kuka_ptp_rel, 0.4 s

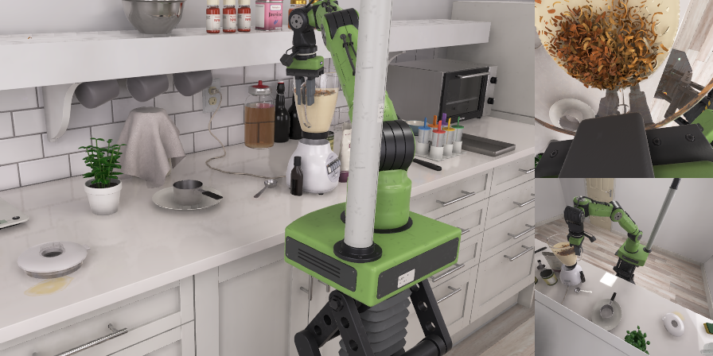R joints 23 44 -19 50 -51 79 82, 473 -223 291, 2 -11 -99, -92 -39 3, 18. Torso joints 326. Camera -665 902 596, 72 -62 -32, -65 -76 2

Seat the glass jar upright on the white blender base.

PTP_REL {A1 3.54, A2 2.64, A3 3.41, A4 -4.48, A5 0.22, A6 1.49, A7 -3.21}
GRIP(0.0)
SET_torso({t1 1.2})
